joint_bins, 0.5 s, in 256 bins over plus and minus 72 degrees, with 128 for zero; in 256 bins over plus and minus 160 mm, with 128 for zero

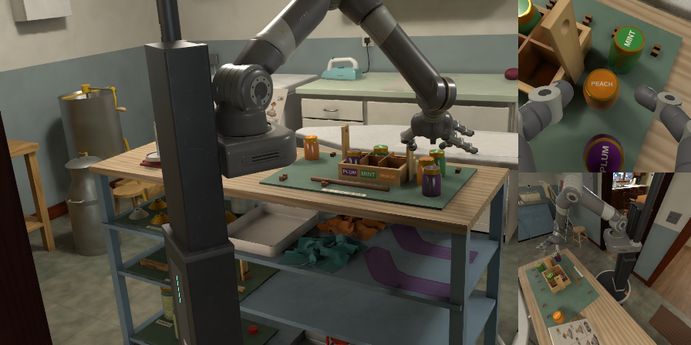R joints -21 51 -42 111 77 81 -74, 658 48 145, 40 59 -70, 83 -55 1, 62, tips 0 -44 176, 30 121 160, 0 41 178, -30 125 157. Torso joints 881. Base. Camera -437 -1302 645, 35 88 -31, 92 -40 -8

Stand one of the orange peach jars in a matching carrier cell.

128 129 129 128 129 128 127 105 128 128 128 128 126 130 128 128 128 128 128 128 128 128 128 128
